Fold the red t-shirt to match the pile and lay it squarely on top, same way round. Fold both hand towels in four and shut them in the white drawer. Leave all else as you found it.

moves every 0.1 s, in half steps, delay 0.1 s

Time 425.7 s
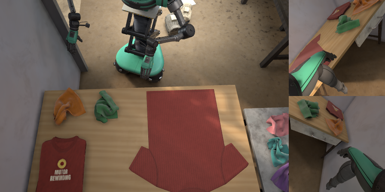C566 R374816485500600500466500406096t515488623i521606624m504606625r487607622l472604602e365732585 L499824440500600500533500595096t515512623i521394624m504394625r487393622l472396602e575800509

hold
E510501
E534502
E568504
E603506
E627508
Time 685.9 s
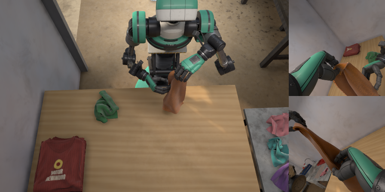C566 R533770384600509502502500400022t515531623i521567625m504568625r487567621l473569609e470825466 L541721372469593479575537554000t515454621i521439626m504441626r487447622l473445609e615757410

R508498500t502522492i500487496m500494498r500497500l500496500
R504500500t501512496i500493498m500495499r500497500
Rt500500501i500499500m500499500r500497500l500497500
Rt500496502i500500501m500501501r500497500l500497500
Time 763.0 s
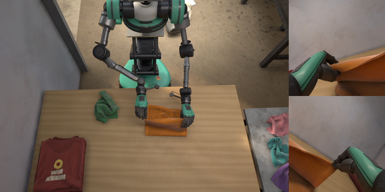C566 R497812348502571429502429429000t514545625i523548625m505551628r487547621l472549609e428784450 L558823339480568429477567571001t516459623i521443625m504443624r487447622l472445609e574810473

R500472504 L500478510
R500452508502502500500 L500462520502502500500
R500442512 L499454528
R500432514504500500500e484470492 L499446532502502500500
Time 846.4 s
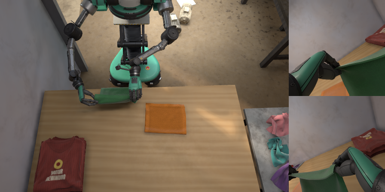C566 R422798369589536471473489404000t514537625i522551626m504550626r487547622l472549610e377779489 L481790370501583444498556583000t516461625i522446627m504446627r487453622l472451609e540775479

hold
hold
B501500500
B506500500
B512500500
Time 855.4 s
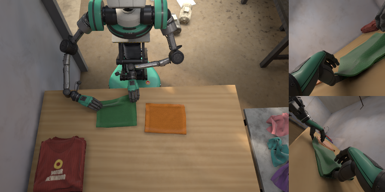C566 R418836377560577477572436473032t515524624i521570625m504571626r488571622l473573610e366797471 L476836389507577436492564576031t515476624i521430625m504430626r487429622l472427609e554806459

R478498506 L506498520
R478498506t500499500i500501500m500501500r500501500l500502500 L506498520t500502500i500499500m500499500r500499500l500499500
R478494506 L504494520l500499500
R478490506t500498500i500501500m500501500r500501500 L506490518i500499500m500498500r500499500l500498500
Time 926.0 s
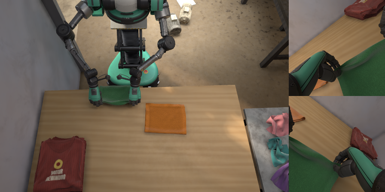C566 R424828381509600502502501400002t516543622i521560625m504560624r487556622l472558609e372766474 L477828382491600501499499600004t516459622i521440625m504441624r488444622l473442609e535789472

R500526488520498502500 L500524488520502500500
R500526488520498502500 L500526488520502500500
R500524490520498502500 L500524488520502500500
R500524490518498500500 L502524490520502500500
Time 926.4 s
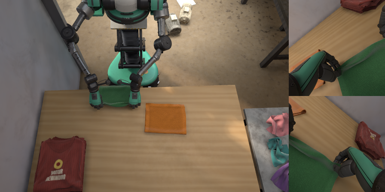C566 R424833379508598516503516401002t516543622i521560625m504560624r487556622l472558609e380768470 L477833380491598515500484599004t516460623i521440625m504441624r488444622l473442609e527785470

R500520492514498500500 L500518490516500500500
R500514494510500500500 L500514494512500500500t501488496
R500506498506500500500
R500502500
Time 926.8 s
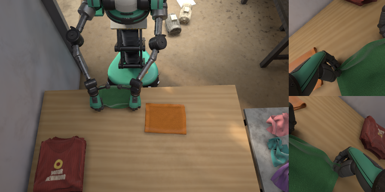C566 R424837378508597524504524403002t516543622i521560625m504560624r487556622l472558609e387769467 L478836379491597524500475597004t516460623i521440625m504441624r488444622l473442609e520780468

Ll500501500
Lm500503499
hold
L500500500 B501500500
B506500500
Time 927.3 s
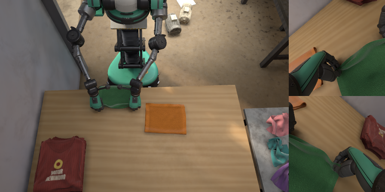C566 R424837378508597524504524403002t516543622i521560625m504560624r487556622l472558609e387769467 L478836379491597524500476597004t516460623i521440625m504441624r488444622l473443609e520780468

Li500508498 B512500500
B519500500
Lt500487495r500501500 B524500501
Li500509497 B530500501
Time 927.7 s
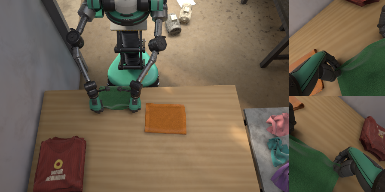C566 R424837372508597524504524403002t516543622i521560625m504559624r487556622l472558609e387769461 L478836373491597524500476597004t516460623i521440625m504441624r488444622l473443609e520780461

R500500498 B533501501
B536501500
B537501500
B537500500
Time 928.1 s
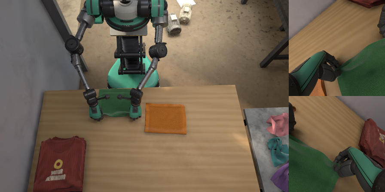C566 R425837357508597524504524403002t516543622i521560625m504559624r487556622l472558609e388769447 L479836358491597524500476597004t517460623i521441625m504441624r488445622l473443609e520780447

Lt500487495 B535500501
B532500501
B528500501
B523500500
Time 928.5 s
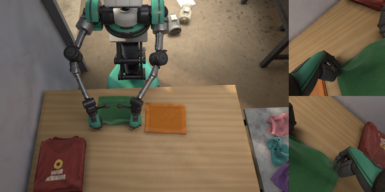C566 R425837344508597524504524403002t516543622i521560625m504559624r487556622l472558609e388769434 L479836345491597524500476597004t517460623i521441625m504441624r488445622l473443609e521780434

B518500500
B511500500
hold
hold
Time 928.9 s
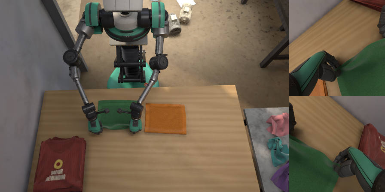C566 R425837339508597524504524403002t516543622i521560625m504559624r487556622l472558609e388769428 L479837340491597524500476597004t517460623i521441625m504441624r488445622l473443609e521780429

hold
hold
hold
hold
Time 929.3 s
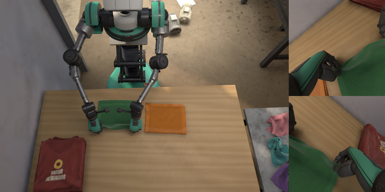C566 R425837339508597524504524403002t516543622i521560625m504559624r487556622l472558609e388769429 L479836340491597524500476597004t517460623i521441625m504441624r488445622l473443609e521780429

hold
hold
R500498500 L500498500
R500500496 L500500496i499508497
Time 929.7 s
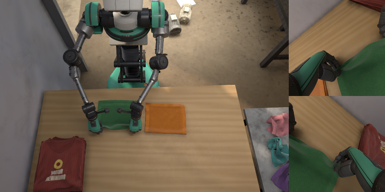C566 R425837339508597524504524403002t516543622i521560625m504559624r487556622l472558609e388769429 L479836340491597524500476597004t517460623i521441625m504441624r488445622l473443609e521780429

R500500492t500505498i500494499m500498500r500501500l500501500 L500500492t500492497i499506498m500502500r500499500l500499500
R500500492t499495501i500499500m500501500r500505500l500505500 L500500492t499501500i500501500m500499501r500495500l500495500
R500498494t499487502i500505501m500506501r500508500l500507500 L500498494t499511501i500495500m500494500r500490500l499490500
R500496496t499490502i500503500m500503500r500505500l500505500 L498496496t499508501i500498500m500497500r500494500l500495500
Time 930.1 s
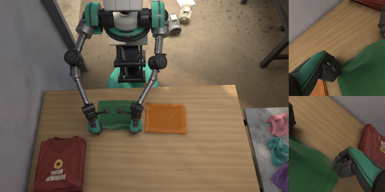C566 R425837338508597524504524403009t515537623i521561625m504561625r487561622l472563609e390769428 L479836339491597524500476597010t516464624i521439625m504439625r488440622l472438609e519778429

R502496496t499488501i500508500m500507500r500508500l500508500 L500496496t499512500i500493500m500493500r500492500l500493500
R500496496t500496500i500502500m500501500r500502500l500503500 L500496496t500504500i500497500m500498500r500497500l500498500
R500496496t500493500i500506500m500506500r500507500l500507500 Lt500507500i500493500m500493500r500493500l500493500
R500494498t500497500i500502500m500502500r500502500l500502500 L498494498t500502500i500497500m500497500r500497500l500497500
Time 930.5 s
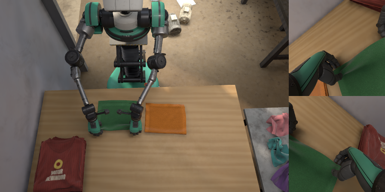C566 R425836337508597524504524403025t515527624i521567625m504567625r487567622l472569609e391769427 L479836338491597524500476597025t515473624i521433625m504433625r488433622l472431609e517777429

R500488500496500500500t500493500i500507500m500507500r500507500l500507500 L500488500496500500500t500507500i500493500m500493500r500493500l500492500
R500480504494500500500t500498500i500502500m500502500r500502500l500502500 L500478502492500500500t500503500i500498500m500498500r500497500l500497500
R498472508492502500500t500493500i500507500m500507500r500507500l500507500 L502472508490500500500t500507500i500493500m500493500r500493500l500493500
R502466508492502500500t500491500i500509500m500509500r500509500l500508500 L500468510490500500500t500508500i500492500m500492500r500492500l500492500
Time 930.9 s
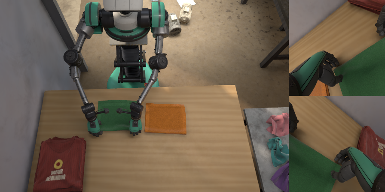C566 R425833337508598521504521402036t515521624i521572625m504573625r487573622l472575609e388768428 L479832338491598520500480598037t515479624i521427625m504427625r488426622l472424609e522779429

R500466510488502500500 L502466510490498498500
R500466512486500500500r500504500 L500466510488498498500
R498468514484500502500 L500466514486498498500
R500468516484500504500 L500468516484500496500
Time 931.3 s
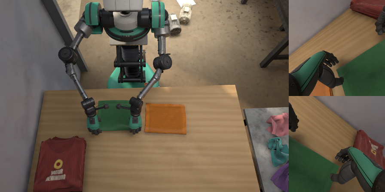C566 R425826339508599511503511401052t515514624i521580625m504580625r487581622l472582609e380765432 L479826340492599511498488599050t515486624i521420625m504420625r488420622l472418609e529783431

R502468518486502504500 L500468518484500496500
R502470518486502502500 L500470516486500498500
R500476514490502502500 L500476514490500498500
R500482510492500500500 L500482510492500498500
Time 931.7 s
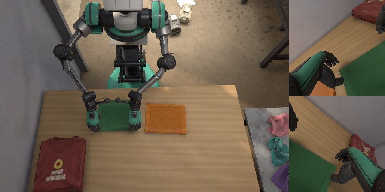C566 R425820342505600501502501400052t515514624i521580625m504581625r487581622l472582609e373764435 L479819343495600501498499600051t515486624i521420625m504420625r488419622l472418609e535785432

R500490506e492490504 L500490506
hold
R500498500
hold
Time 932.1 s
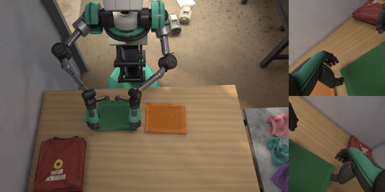C566 R425819342506600500502500400052t515514624i521580625m504581625r487581622l472582609e372762436 L479819343495600500498500600051t515486624i521420625m504420625r488419622l472418609e536785433

hold
L500498500 B501504496
B504515484
B508531467
R506500500500500502500 B512546452
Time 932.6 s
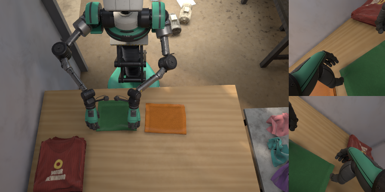C566 R423819343506600500498500400052t515514624i521580625m504581625r487581622l472582609e375762438 L476818342495600500502500600051t515486624i521420625m504420625r488419622l472418609e538785429

B515555443
B516557442
B515551447
B511538459
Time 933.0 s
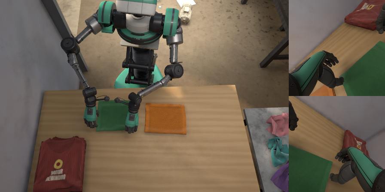C566 R421819345505600499483500401052t515514624i521580625m504581625r487581622l472582609e387762447 L474819336494600501518500598051t515486624i521420625m504420625r488419622l472418609e546785413

B506522475
hold
hold
hold
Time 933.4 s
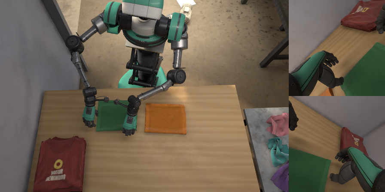C566 R419819346505600499478500402052t515514624i521580625m504581625r487581622l472582609e389762450 L472819334495600501522500598051t515486624i521420625m504420625r488419622l472418609e548785408

hold
R503500497
hold
hold
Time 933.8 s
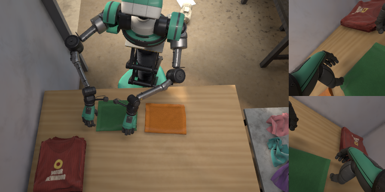C566 R419819346505600499478500402052t515514624i521580625m504581625r487581622l472582609e390762450 L472819334495600501522500598051t515486624i521420625m504420625r488419622l472418609e548785408

hold
R491500516496500501500i500499500m500499500 L505496503498504500500t500501500
R480500531493500504500t500501500m500498500r500499500l500499500 L513494503498508500500i500499500m500499500r500499500l500499500
R467502553487500507500 L523490503498512498500
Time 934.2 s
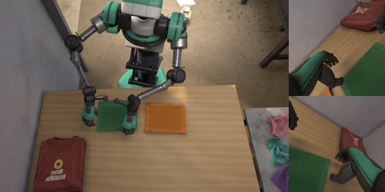C566 R416819350503600495479496402051t515514624i521580625m504579625r487580622l472582609e387763453 L473818335495600500525501597052t515487624i521420625m504420625r488419622l472417609e549786408

R459500566484500510500t500502500i500498500m500498500r500498500l500499500 L526488506496516499500t500501500
R458504577482498510500t501505500i500497500m500499500 L533488509494518499500
R458504579482498510500t500502500i500498500m500499500r500498500l500499500 L535488511494518499500t500501500i500499500m500499500r500499500l501499500
R460506579482498510500t500504500i500498500m500499500 L537488510496518499500
